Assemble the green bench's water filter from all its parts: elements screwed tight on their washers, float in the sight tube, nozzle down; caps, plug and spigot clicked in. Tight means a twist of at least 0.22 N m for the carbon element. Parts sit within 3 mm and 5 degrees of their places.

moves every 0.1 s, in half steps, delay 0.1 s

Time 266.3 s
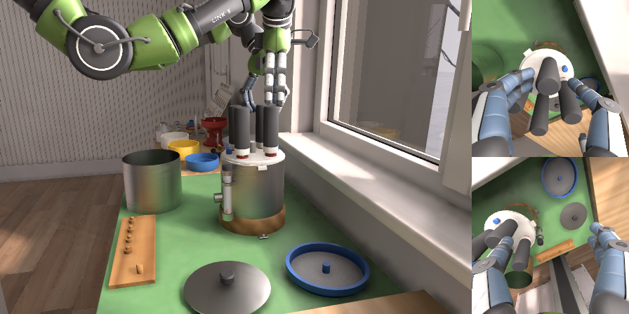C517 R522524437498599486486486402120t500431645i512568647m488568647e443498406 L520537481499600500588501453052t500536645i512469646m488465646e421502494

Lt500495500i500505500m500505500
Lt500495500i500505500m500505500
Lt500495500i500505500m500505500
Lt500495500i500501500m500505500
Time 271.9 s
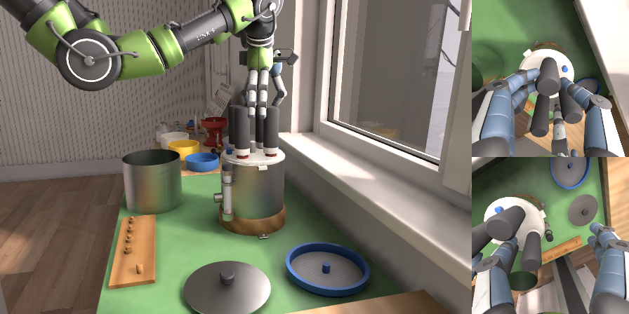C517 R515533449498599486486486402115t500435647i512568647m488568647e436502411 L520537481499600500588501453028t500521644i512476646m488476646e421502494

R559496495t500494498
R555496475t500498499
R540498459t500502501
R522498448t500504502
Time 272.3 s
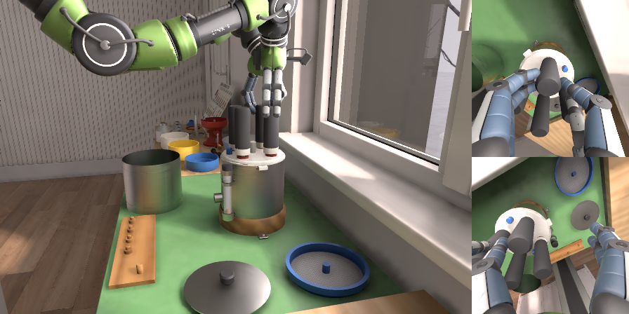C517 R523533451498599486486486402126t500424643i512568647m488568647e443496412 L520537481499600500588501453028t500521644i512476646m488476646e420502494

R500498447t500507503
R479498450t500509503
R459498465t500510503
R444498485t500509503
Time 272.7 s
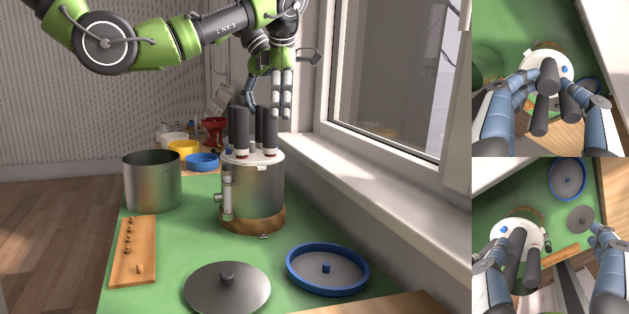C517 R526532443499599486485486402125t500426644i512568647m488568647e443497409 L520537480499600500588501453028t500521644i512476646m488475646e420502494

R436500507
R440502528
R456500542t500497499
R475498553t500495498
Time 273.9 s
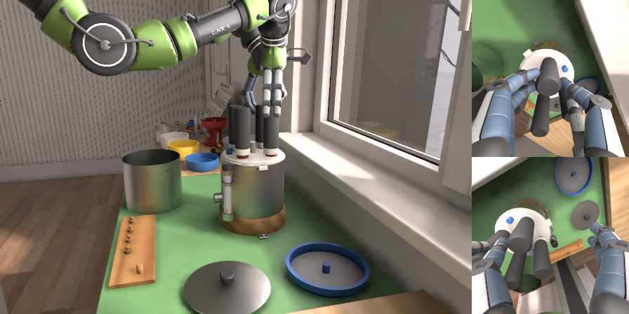C517 R524533450498599486486486402126t500423643i512568647m488568647e444495411 L520537481499600500588501453028t500521644i512476646m488476646e420502494

R500498447t500507503
R477498452t500509503
R457498466t500510504
R444500485t500508503
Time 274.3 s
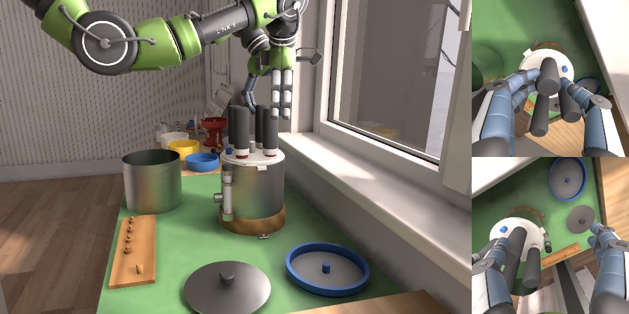C517 R526532443498599486485486402125t500426644i512568647m488568647e443497408 L520537480499600500588501453028t500521644i512476646m488475646e420502494

R438500508t500505502
R441502528
R457500544t500498499
R473500554t500495498
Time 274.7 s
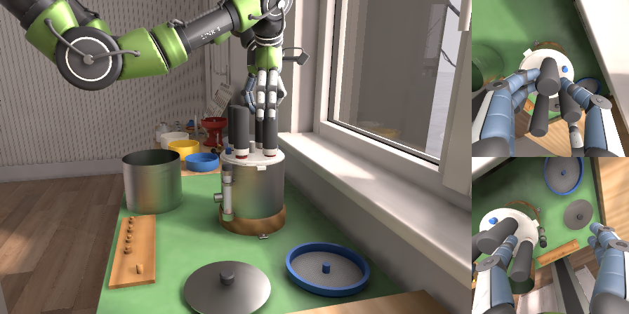C517 R517532441499599486484486402113t500438648i512568647m488568647e437503407 L519537480499600500588501453028t500521644i512476646m488476646e420502494

R495498556t500491497
R517498548t500489497
R539496535t500489497
R554496517t500490497
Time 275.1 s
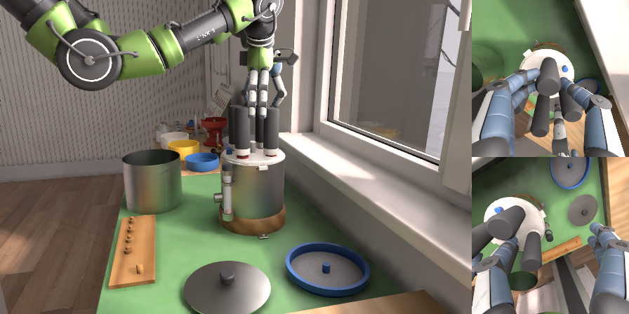C517 R515533449498599486486486402115t500436647i512568647m488568647e437502411 L520537481499600500588501453028t500521644i512476646m488476646e421502494

R559496495t500494498
R554496474t500499499
R538498458t500502500
R522498448t500504501
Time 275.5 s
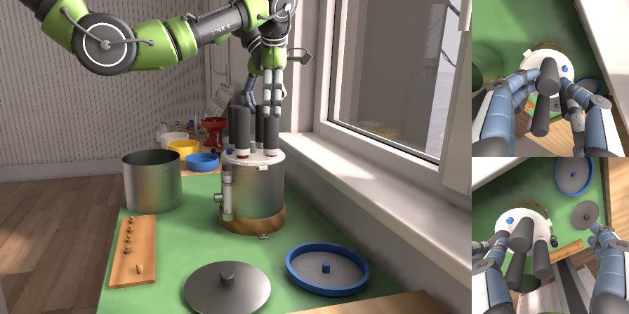C517 R523533450498599486486486402126t500424643i512568647m488568647e443496412 L520537481499600500588501453028t500521644i512476646m488476646e420502494

R501498449t500507503
R479498452t500509504
R468498465t500510504
R471500479t500509503 Lt500477490i500520493m500523492
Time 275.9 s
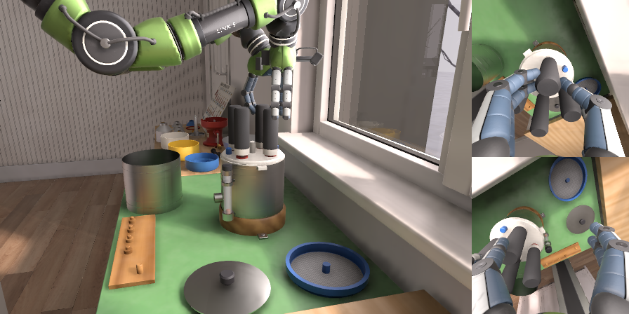C517 R526532443498599486485486402125t500426644i512568647m488568647e444497409 L520537480499600500588501453028t500521644i512476646m488475646e420502494

hold
hold
Rt500498500
Rt500497499
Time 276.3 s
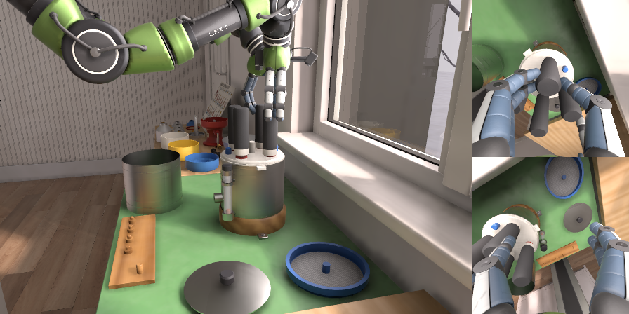C517 R522532440498599486485486402116t500434646i512568647m488568647e441500407 L519537480499600500588501453028t500521644i512476646m488476646e420502494

Rt500496499
hold
R488498504t500496499
R470498507t500495498 L497508501
R454500516
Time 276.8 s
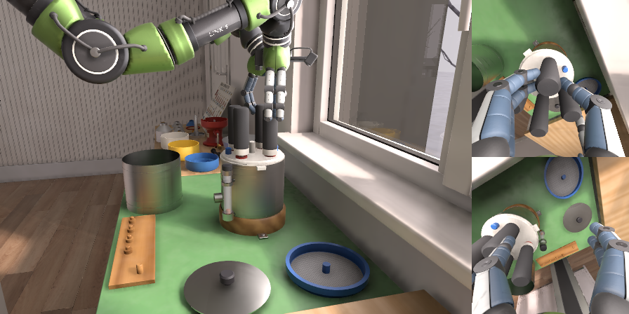C517 R521532440498599486485486402117t500434647i512568647m488568647e440500407 L520537480499600500588501453028t500521644i512476646m488476646e420502494

R447500530t500494498
R455500544t500492498
R472498556t500490497
R497498558t500488496
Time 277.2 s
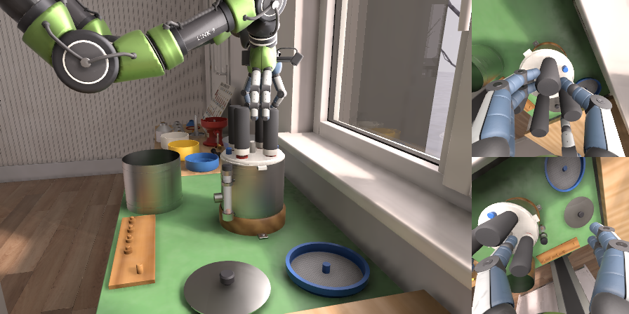C517 R514533445498599486485486402116t500435647i512568647m488568647e436504408 L520537481499600500588501453028t500521644i512476646m488476646e420502494

R520498552t500490496
R539498535t500493497
R550500515
R551498493t500503501
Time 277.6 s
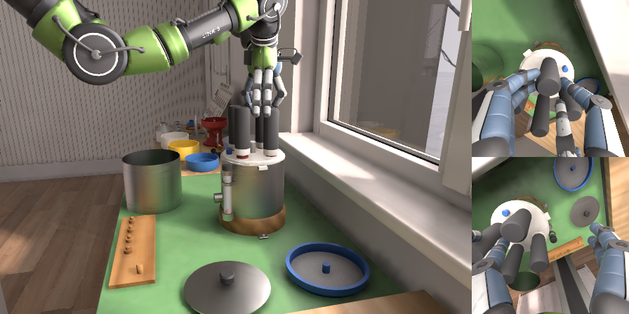C517 R518532451498599486486486402126t500425643i512568647m488568647e438501412 L520537481499600500588501453028t500521644i512476646m488476646e420502494

R549498475t500505502
R537498460t500506503
R522500448t500507503
R500500447t500509503
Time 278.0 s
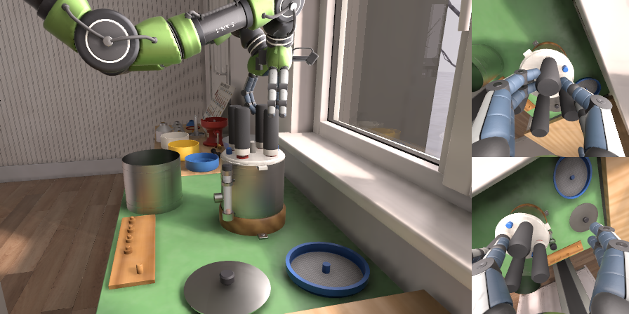C517 R526532448498599486486486402126t500425643i512568647m488568647e444495411 L520537481499600500588500453028t500521644i512477646m488476646e420502494

R477500450t500510503
R458500464t500510503
R443500482
R437502505t500504501
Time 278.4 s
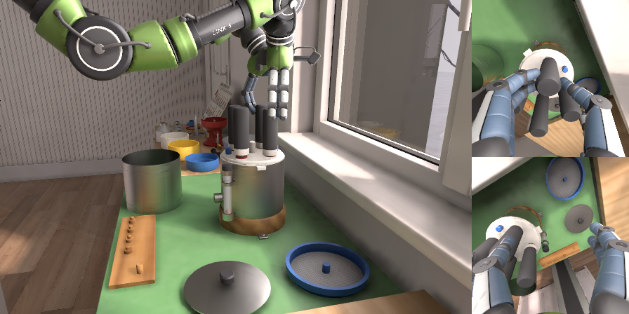C517 R522532440499599487484487402115t500436647i512568647m488568647e441500407 L520537480499600500588501453028t500521644i512476646m488476646e420502494

R442500526t500500501
R456500542t500497500
R473500552t500494499
R495500556t500491497
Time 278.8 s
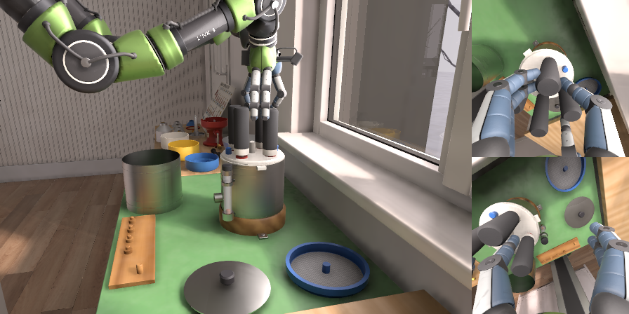C517 R514533445498599486485486402112t500439648i512568647m488568647e436504409 L520537481499600500588501453028t500521644i512476646m488476646e420502494

R519498549t500490497
R539498535t500491496
R552498514t500492497
R558496493
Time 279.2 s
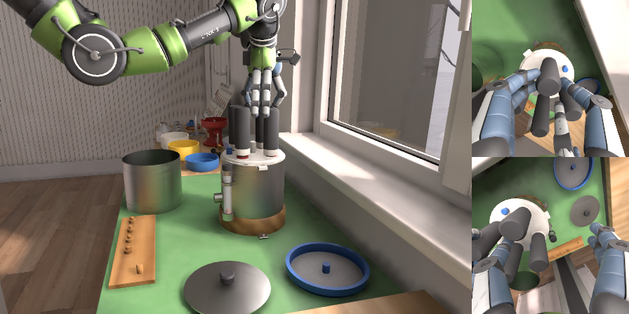C517 R517533451498599486486486402121t500430645i512568647m488568647e438501412 L520537481499600500588500453028t500522644i512477646m488476646e420502494

R554498472
R540498457t500501500
R523500447t500504501
R501498448t500506502
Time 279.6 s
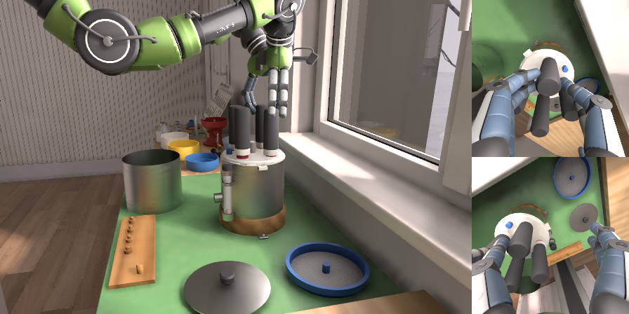C517 R526532448498599486486486402126t500424643i512568647m488568647e444495411 L520537481499600500588500453028t500522644i512477646m488476646e420502494

R479500452t500508503
R457500466t500509503
R442500484t500509503
R432502506
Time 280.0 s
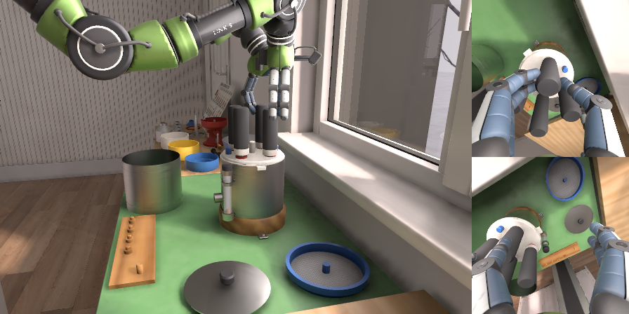C517 R524532440499599487483487402121t500430645i512568647m488568647e442498408 L520537480499600500588501453028t500521644i512476646m488476646e420502494

R433502529
R451500544t500498500
R470500555t500495499
R494500555t500492499
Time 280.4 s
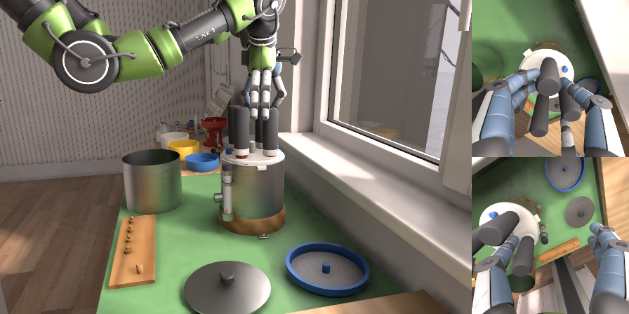C517 R515533444498599486485486402111t500439648i512568647m488568647e436504408 L520537481499600500588501453028t500521644i512476646m488476646e420502494

R519498549t500491498
R537498532t500492498
R552498514t500493498
R558498493t500495498
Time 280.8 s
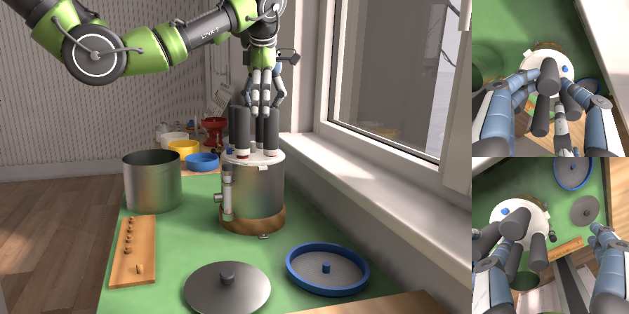C517 R518533452498599486486486402122t500429645i512568647m488568647e439499412 L520537481499600500588500453028t500521644i512477646m488476646e420502494

R556498473
R543498456t500502500
R525498445t500504501
R502498446t500506502
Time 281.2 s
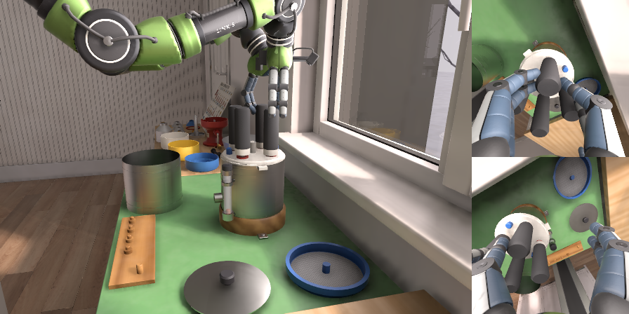C517 R526532448498599486486486402126t500424643i512568647m488568647e444495411 L520537481499600500588501453028t500521644i512476646m488476646e420502494

R479500452t500507503
R468500465t500508503
R471500479t500507502
Rt500505501
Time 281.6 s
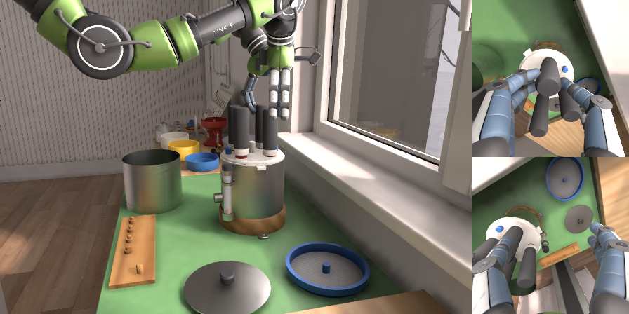C517 R524532440499599487484486402120t500431646i512568647m488568647e443498408 L520537480499600500588501453028t500521644i512476646m488476646e420502494

hold
Rt500499500
Rt500497500
Rt500497499
Rt500497499
R499500504t500497499 L497508501
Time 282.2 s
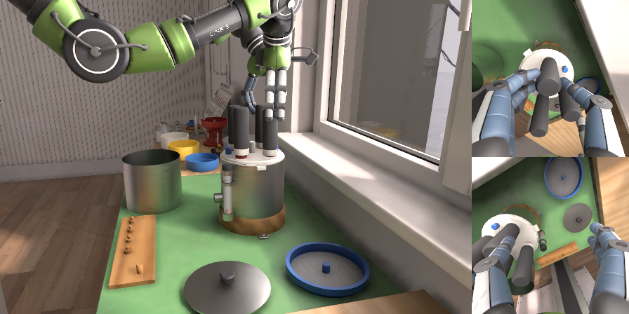C517 R523532440498599486485486402118t500433646i512568647m488568647e441499407 L520537480499600500588501453028t500521644i512476646m488476646e420502494

R501500504t500497499
Rt500496499
hold
Rt500495498
hold
Rt500495498
R494500504t500494498
R476500507
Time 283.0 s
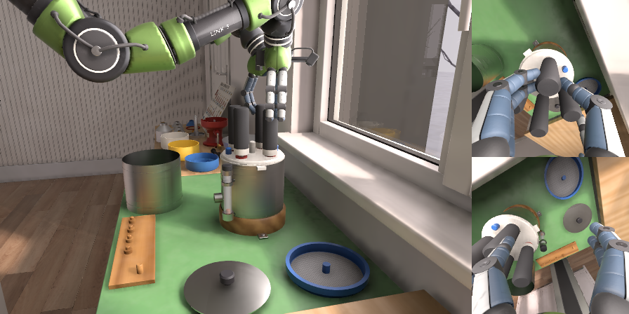C517 R523533440498599486485486402118t500433646i512568647m488568647e442499407 L520537480499600500588501453028t500521644i512476646m488476646e420502494

R457500513
R444500527t500494498
R443498542t500492498
R460498554t500490497
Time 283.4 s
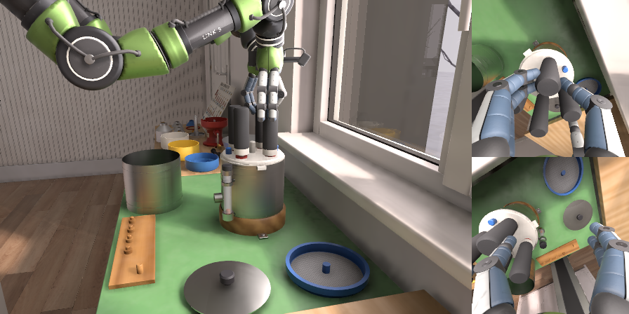C517 R517533442498599486484486402114t500437647i512568647m488568647e437503407 L520537481499600500588501453028t500521644i512476646m488476646e420502494

R481498561t500487496
R508498556t500486495
R529498544
R545500522t500498499
